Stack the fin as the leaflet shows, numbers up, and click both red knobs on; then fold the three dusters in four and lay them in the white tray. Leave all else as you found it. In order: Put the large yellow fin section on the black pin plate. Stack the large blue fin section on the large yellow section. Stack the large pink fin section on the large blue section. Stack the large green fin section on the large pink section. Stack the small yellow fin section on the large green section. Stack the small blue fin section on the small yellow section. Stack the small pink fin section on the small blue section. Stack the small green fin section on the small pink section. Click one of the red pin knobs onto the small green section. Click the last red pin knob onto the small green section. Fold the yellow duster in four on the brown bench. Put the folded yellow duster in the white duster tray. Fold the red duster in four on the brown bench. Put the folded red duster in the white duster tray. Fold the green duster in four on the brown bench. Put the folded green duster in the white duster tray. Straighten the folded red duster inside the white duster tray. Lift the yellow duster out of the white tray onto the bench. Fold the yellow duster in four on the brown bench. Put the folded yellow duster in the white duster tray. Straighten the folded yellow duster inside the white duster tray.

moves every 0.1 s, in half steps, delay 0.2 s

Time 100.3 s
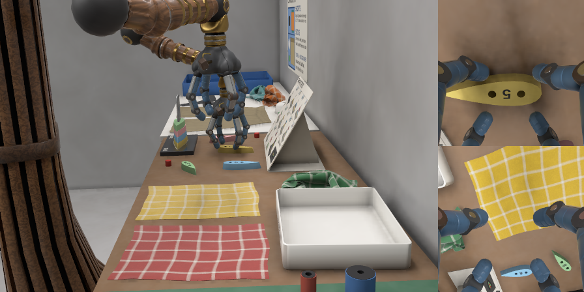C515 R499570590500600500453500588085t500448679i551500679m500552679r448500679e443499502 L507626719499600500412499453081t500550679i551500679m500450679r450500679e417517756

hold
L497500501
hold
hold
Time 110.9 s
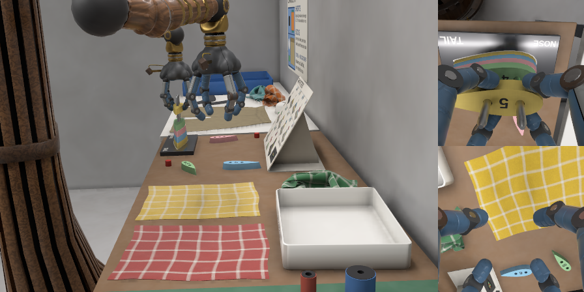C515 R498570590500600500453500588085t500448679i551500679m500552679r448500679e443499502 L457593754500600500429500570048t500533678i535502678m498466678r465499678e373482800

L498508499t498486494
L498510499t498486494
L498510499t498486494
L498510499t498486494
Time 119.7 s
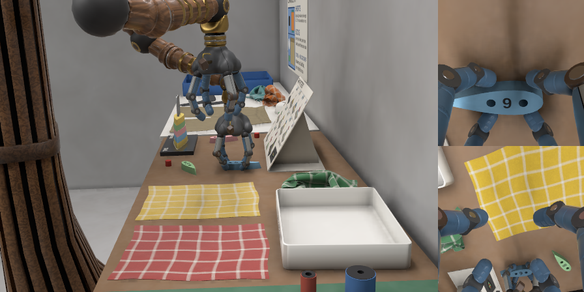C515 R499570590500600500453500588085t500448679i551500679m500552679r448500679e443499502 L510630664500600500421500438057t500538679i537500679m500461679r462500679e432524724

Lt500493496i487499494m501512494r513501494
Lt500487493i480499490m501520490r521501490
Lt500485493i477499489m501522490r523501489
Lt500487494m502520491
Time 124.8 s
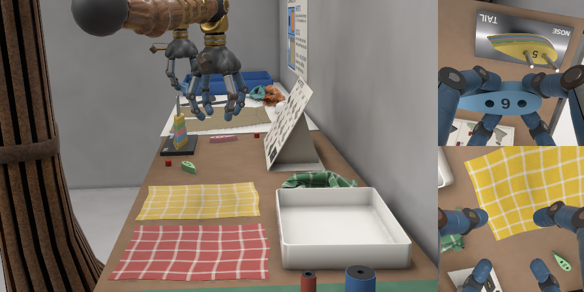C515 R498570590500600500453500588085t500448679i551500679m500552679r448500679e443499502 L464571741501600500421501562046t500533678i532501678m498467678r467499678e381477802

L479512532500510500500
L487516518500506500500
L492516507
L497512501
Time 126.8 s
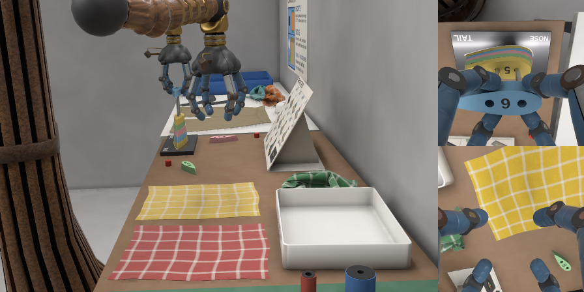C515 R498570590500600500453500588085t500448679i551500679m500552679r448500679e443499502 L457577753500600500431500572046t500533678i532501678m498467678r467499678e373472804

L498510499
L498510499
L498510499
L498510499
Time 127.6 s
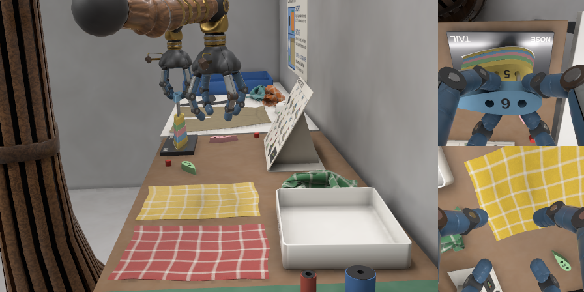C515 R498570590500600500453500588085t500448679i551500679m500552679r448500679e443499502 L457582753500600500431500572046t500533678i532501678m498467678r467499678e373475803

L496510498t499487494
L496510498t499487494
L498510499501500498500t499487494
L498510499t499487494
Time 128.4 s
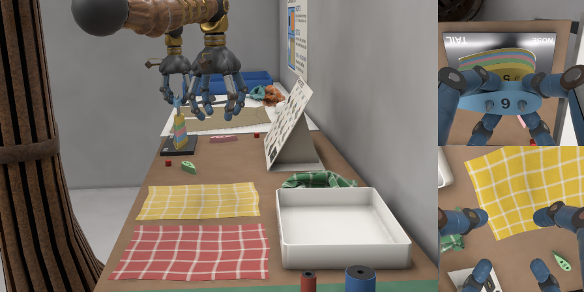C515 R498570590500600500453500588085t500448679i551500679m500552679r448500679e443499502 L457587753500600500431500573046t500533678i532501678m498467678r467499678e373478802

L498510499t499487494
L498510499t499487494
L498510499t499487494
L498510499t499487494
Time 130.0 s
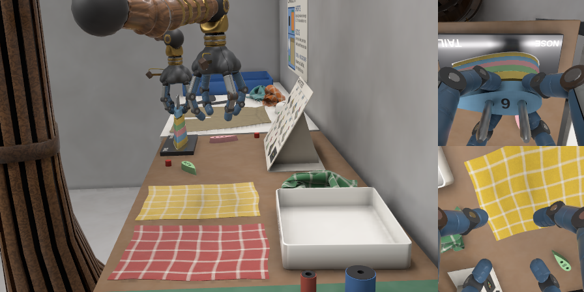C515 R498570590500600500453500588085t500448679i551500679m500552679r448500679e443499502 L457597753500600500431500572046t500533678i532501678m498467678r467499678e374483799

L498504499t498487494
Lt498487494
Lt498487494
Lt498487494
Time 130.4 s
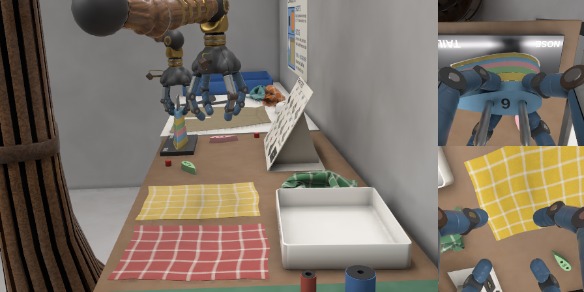C515 R498570590500600500453500588085t500448679i551500679m500552679r448500679e443499502 L457598753500600500431500573046t500533678i532501678m498467678r467499678e374484799

Lt498487494
Lt499492496i486496494m505512495r514504494
Lt500498499i497498499m502503499r503502499
Lt500501500i501500500m500499500r499500500
Lt500501500i502499500m501498500r499501500
Lt500502500i502499500m501498500r499501500
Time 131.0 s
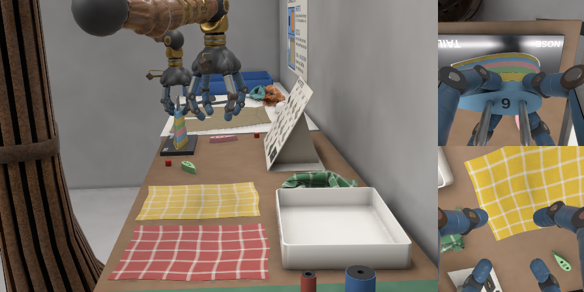C515 R498570590500600500453500588085t500448679i551500679m500552679r448500679e443499502 L457598753500600500431500572047t500534678i532502678m497467678r466498679e374484799

Lt500502500i502499500m501498500r498501500
Lt500508500i509498500m502493500r492501499
Lt500511501i514498500m502487501r488501500
Lt500508501i511498500m502490501r490501500
Lm501495501
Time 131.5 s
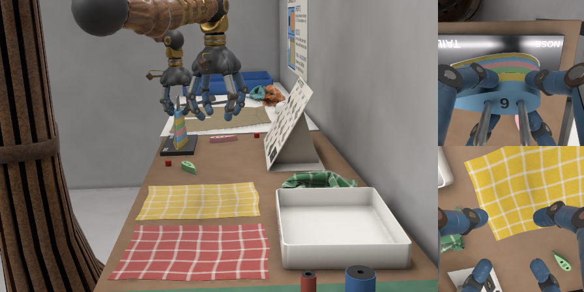C515 R498570590500600500453500588085t500448679i551500679m500552679r448500679e443499502 L457598753500600500431500572059t500540678i539501678m499461678r461499678e374484799

Lt500501500i501500500
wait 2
L498494499
L498488499
L498478499
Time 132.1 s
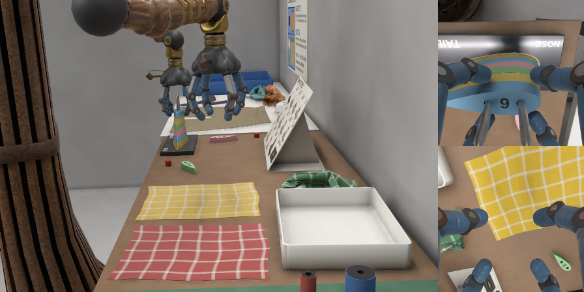C515 R498570590500600500453500588085t500448679i551500679m500552679r448500679e443499502 L457598753500600500431500573073t500546679i547500678m500454679r453500679e374484799

L497466501
L497454501
L498444499
L498434499e503462517
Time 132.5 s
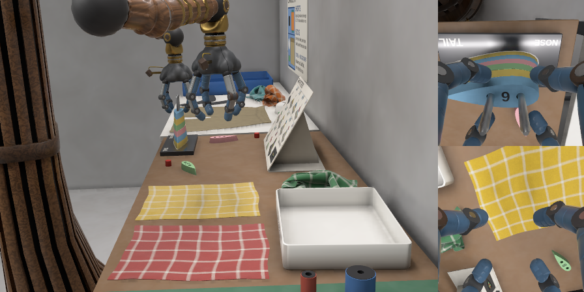C515 R498570590500600500453500588085t500448679i551500679m500552679r448500679e443499502 L457593753500600500431500573073t500546679i547500678m500454679r453500679e374482800

L498430499
L503438499499494502500
L508454502499488502500
L516474503500480500500
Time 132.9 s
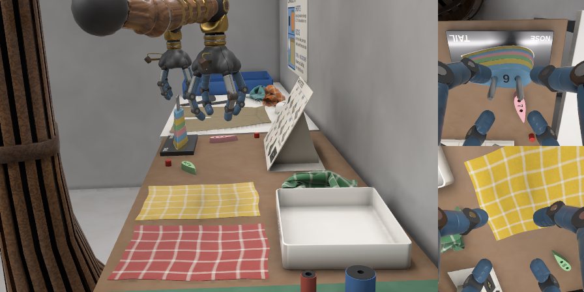C515 R498570590500600500453500588085t500448679i551500679m500552679r448500679e443499502 L457579753501600500431500573073t500546679i547500678m500454679r453500679e373474804

L522490504500472500500
L525500503500470500500
L525500503500470500500
L522500504500470500500
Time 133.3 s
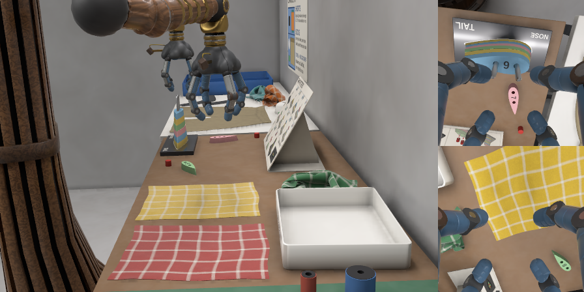C515 R498570590500600500453500588085t500448679i551500679m500552679r448500679e443499502 L461573754500600500421500561073t500546679i547500678m500454679r453500679e374474804

L523500502500470500500
L525500503500470500500
L524500505501470498500
L524502505501468498500
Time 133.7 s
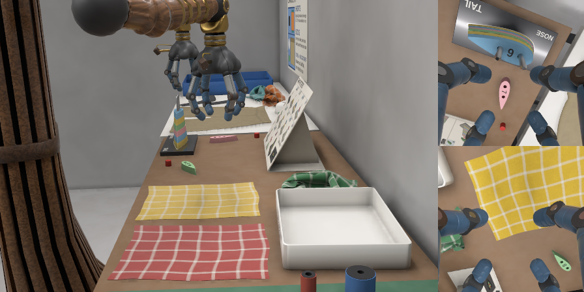C515 R498570590500600500453500588085t500448679i551500679m500552679r448500679e443499502 L467573755500600500409500541073t500546679i547500678m500454679r453500679e376479801

L522500504500470500500
L523500502500470500500e522516490
L525500503501470498500
L525500503501470498500
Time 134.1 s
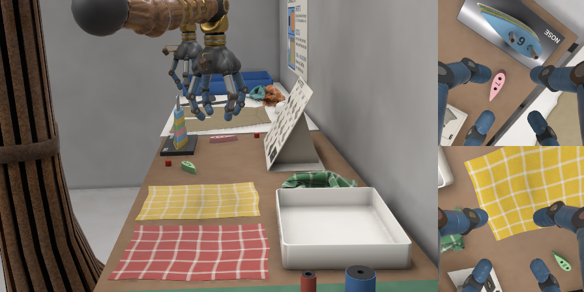C515 R498570590500600500453500588085t500448679i551500679m500552679r448500679e443499502 L473573756500600499402500518073t500546679i547500678m500454679r453500679e379485798

L524500505502470501500
L522508504500470500500
L521516503501470498500
L519524502501470498500
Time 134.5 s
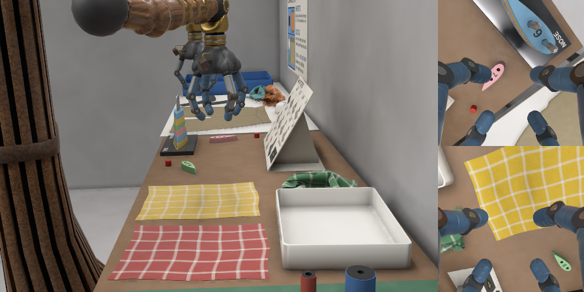C515 R498570590500600500453500588085t500448679i551500679m500552679r448500679e443499502 L479574757499600500400499494073t500546679i547500678m500454679r453500679e383489796

L520530505500468500500
L519536502500470500500
L519538502501470498500e519526478
L519536502501470498500
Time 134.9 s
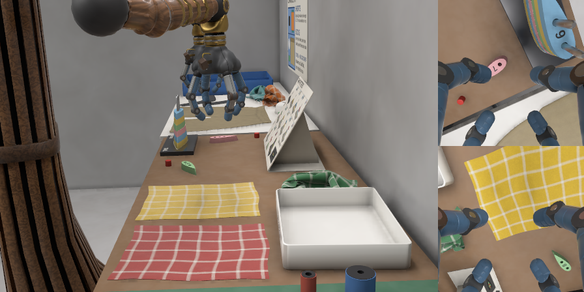C515 R498570590500600500453500588085t500448679i551500679m500552679r448500679e443499502 L484579758499600499405499469073t500546679i547500678m500454679r453500679e386495791

L518536504501470498500
L518538504503470499500
L519536502503470499500
L521536503501470498500
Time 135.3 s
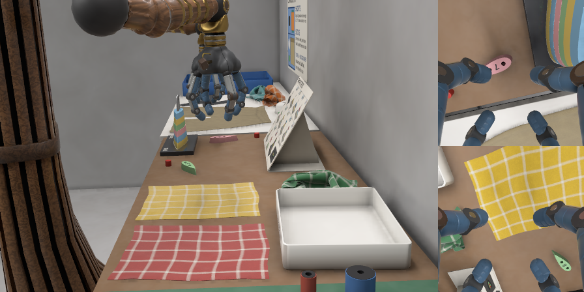C515 R499570590500600500453500588085t500448679i551500679m500552679r448500679e443499502 L489588758499600499415499448073t500546679i547500678m500454679r453500679e389502786

L519538502501470498500
L518538504501470498500e520520476
L516542503501474498500e520518476
L510552502501480498500e518520475
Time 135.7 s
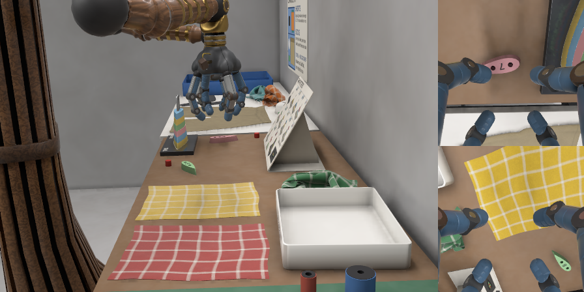C515 R498570590500600500453500588085t500448679i551500679m500552679r448500679e443499502 L493597759499600499430499429073t500546679i547500678m500454679r453500679e393508780

L505562503501488498500
L502568501
L498572499
L496566498501500498500e517514477
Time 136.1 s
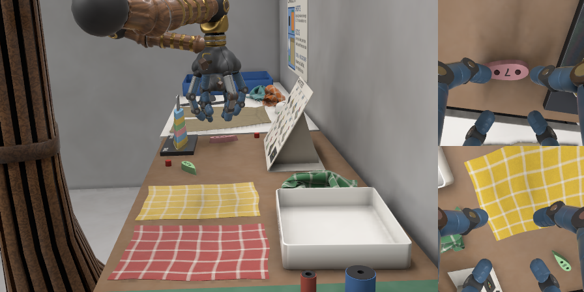C515 R498570590500600500453500588085t500448679i551500679m500552679r448500679e443499502 L497609760499600499442499419073t500546679i547500678m500454679r453500679e397512774

L498556499e517510482
L497544501e516508483
L496534498
L498522499
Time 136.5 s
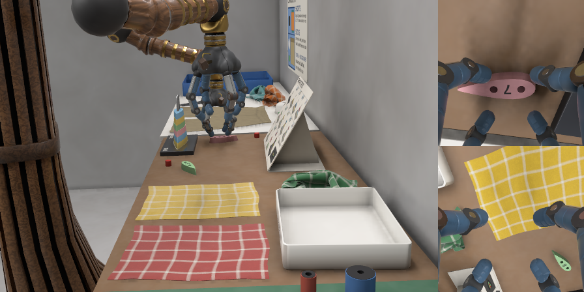C515 R499570590500600500453500588085t500448679i551500679m500552679r448500679e443499502 L497624760500600499442499418073t500546679i547500678m500454679r453500679e400515769

L498512499
L497504501
hold
hold
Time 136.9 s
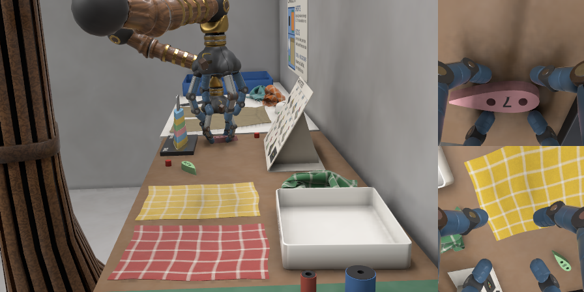C515 R499570590500600500453500588085t500448679i551500679m500552679r448500679e443499502 L497630760500600499442499419073t500546679i547500678m500454679r453500679e401517767

Lt500498500i498500500m500503500r502500500
Lt500492500i492500500m500509500r508500500
Lt500489500i489500500m500512500r511500500
Lt500488500i489500500m500513500r512500500
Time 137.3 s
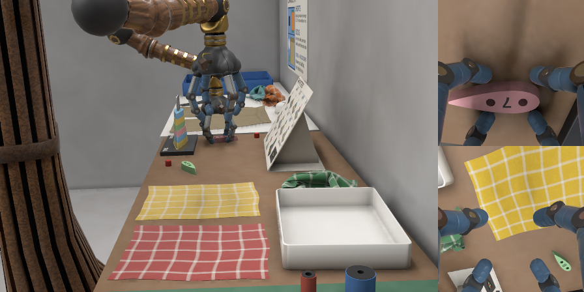C515 R498570590500600500453500588085t500448679i551500679m500552679r448500679e443499502 L497630760500600500442500418070t500545679i546500678m500455679r454500679e401517767

Lt500489500i489500500m500512500r512500500
Lt500495500i490500500m500506499r505500500
Lt500499500i499500500m500503499r501500500
Lt500494497i492499496m501511495r509500496
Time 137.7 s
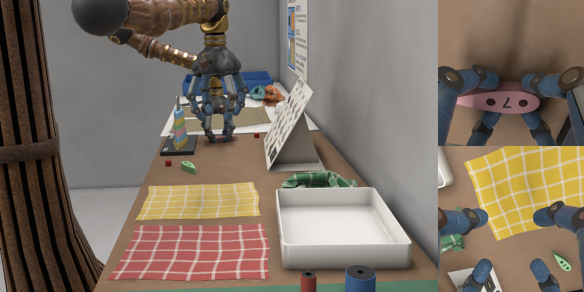C515 R498570590500600500453500588085t500448679i551500679m500552679r448500679e443499502 L497630760500600500442500418045t500532679i534500679m500468680r466500679e401517767

Lt500488494i485499492m501519491r518500492
Lt500485492i479499489m501524488r523500489
Lm502522489r521502490
Li481496491
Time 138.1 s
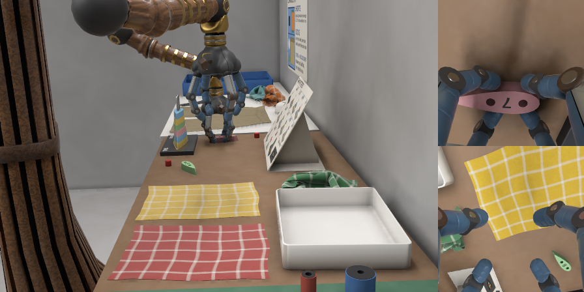C515 R499570590500600500453500588085t500448679i551500679m500552679r448500679e443499502 L497630760500600500442500418040t500530678i532502678m498470678r469498678e401517767

Lr520504490
Li482495492m504521490
Lr520505490
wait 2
L498492499i482494491r520506490
L498484499
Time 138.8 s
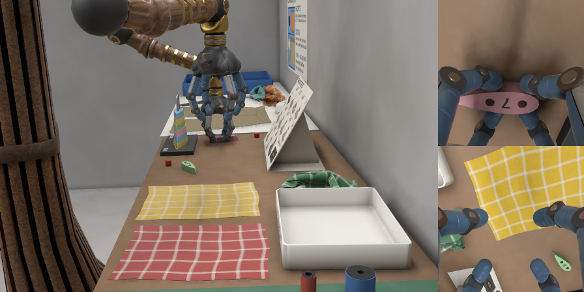C515 R498570590500600500453500588085t500448679i551500679m500552679r448500679e443499502 L497630760500600500442500418040t500530678i531502678m498470678r469498678e401517767

L497474501
L497462501i482493492m505521490r520507490
L497452501500502500500
L497446501500508500500e497482525
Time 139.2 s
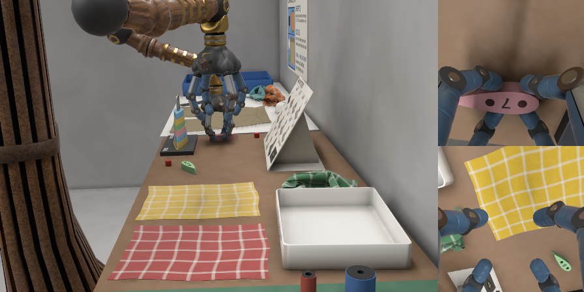C515 R499570590500600500453500588085t500448679i551500679m500552679r448500679e443499502 L497627759500600500442500418040t500530678i531502677m498470678r469498678e400516768

L496448500500516500500i482492491m507520489e500476529
L494450499499524502500
L493454497499530502500
L492456498500532500500i482491491m508520490r518508491
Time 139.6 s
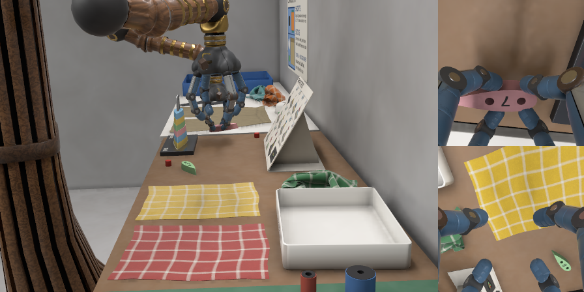C515 R498570590500600500453500588085t500448679i551500679m500552679r448500679e443499502 L496616760501600500437501422039t500529677i531502677m497471678r470499678e397513773

L494456499500530500500
L493456501499530502500
L492458498499532502500e506468529
L494456499500532500500i482490491m510520489r518509490
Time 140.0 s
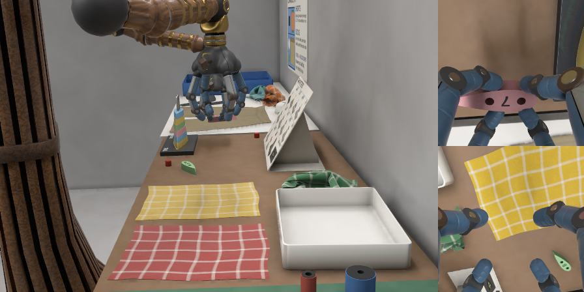C515 R498570590500600500453500588085t500448679i551500679m500552679r448500679e443499502 L495606759501600500420501439039t500529677i531502677m497471678r470499678e395508779

L494456499500532500500
L492458498499532502500
L489460499499530502500
L489462499500530500500
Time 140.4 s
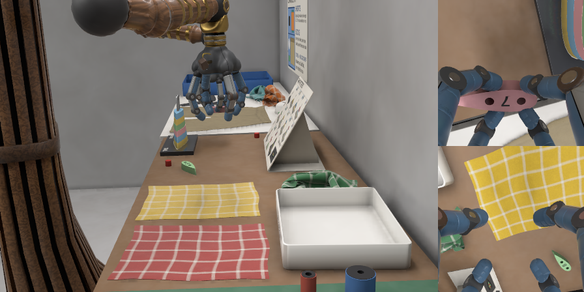C515 R499570590500600500453500588085t500448679i551500679m500552679r448500679e443499502 L494596759501600501408501462039t500529677i531502677m498471678r470499677e395501785

L487464499500532500500i482489491m511520490r517510491
L486466498499532502500e504466524
L486466498499532502500
L486466498497532501500
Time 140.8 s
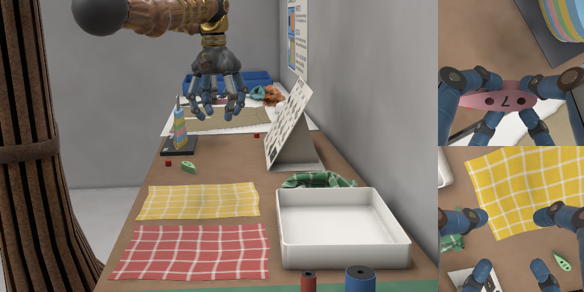C515 R498570590500600500453500588085t500448679i551500679m500552679r448500679e443499502 L492588759501600501401501485039t500529677i531502677m498471678r470499677e394495790

L486466498498530499500i482488490m512520489r517511491
L486466496500530500500
L486466498499532502500
L484468497499532502500
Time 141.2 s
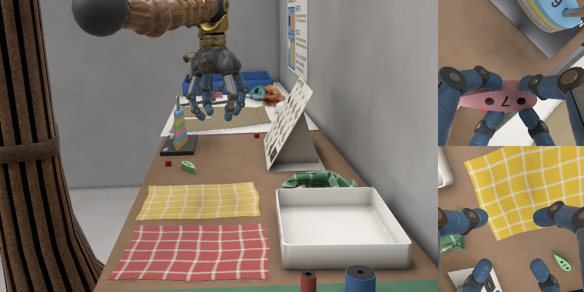C515 R499570590500600500453500588085t500448679i551500679m500552679r448500679e443499502 L489580758501600500401501510039t500529677i531502677m498471678r470499677e393488795

L478470496500530500500t499488494i482487491m513520489e496466518
L467476496500530500500
L447482491500530500500
L428488489499528502500
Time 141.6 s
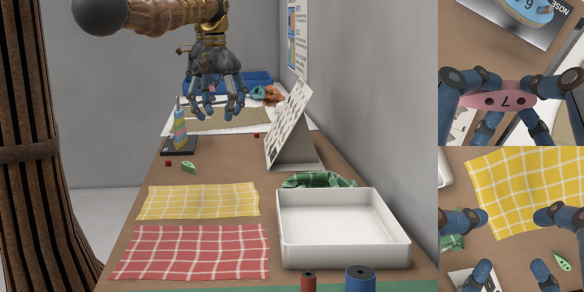C515 R499570590500600500453500588085t500448679i551500679m500552679r448500679e443499502 L485573758500600500406500534039t500529677i531502677m498471678r470499677e391481799

L420492487499528502500t499488494m514520489r517512491
L418496486500528500500
L427500486500524500500
L441506488499520502500e468482507
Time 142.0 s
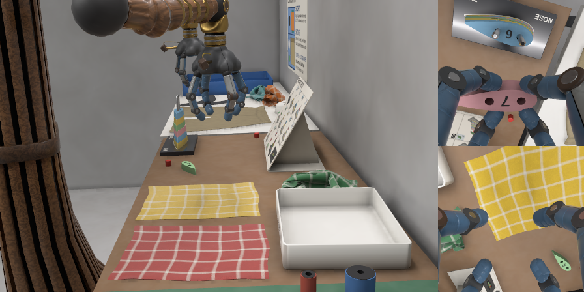C515 R498570590500600500453500588085t500448679i551500679m500552679r448500679e443499502 L471570756500600500416500555039t500529677i531502677m498471678r470499677e381476803

L459512494499514502500e482486505
L476516495499508502500
L488516497
L496512498
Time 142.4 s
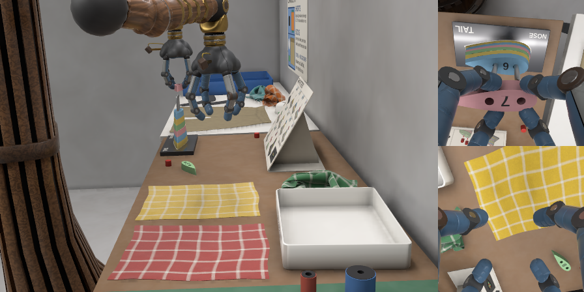C515 R498570590500600500453500588085t500448679i551500679m500552679r448500679e443499502 L458572754501600500426500567039t500529677i531502677m498471678r470499677e371472804

L498506499
hold
hold
hold
